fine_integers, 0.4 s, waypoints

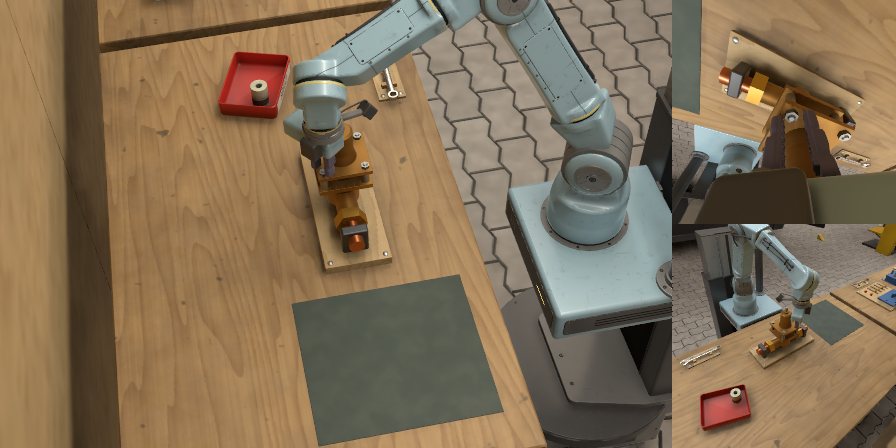R 551 -12 158, -1 0 -100, 62 -79 -1, 20. Base. Camera 692 1210 1480, -8 -64 -77, -98 18 -5
55095,-1181,15803,-29660,-10278,130,1988,0,0,0

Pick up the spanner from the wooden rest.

54529,-2370,24068,-30054,-9086,104,2388,-3,-2,-1
